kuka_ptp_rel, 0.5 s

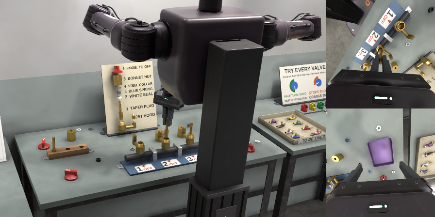R joints 86 78 -103 108 -75 -6 -55, 395 -386 174, 0 0 -100, -10 -100 0, 110. L joints 92 8 -113 122 -69 -11 -35, 264 4 162, 0 0 -100, 83 56 0, 9. Torso joints 846. Base. Camera -1121 741 896, 82 -42 -40, -43 -90 6

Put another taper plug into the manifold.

L: PTP_REL {A1 -2.99, A2 -1.00, A3 -3.07, A4 -3.07, A5 2.34, A6 -3.11, A7 -2.29}
L: GRIP(0.1)
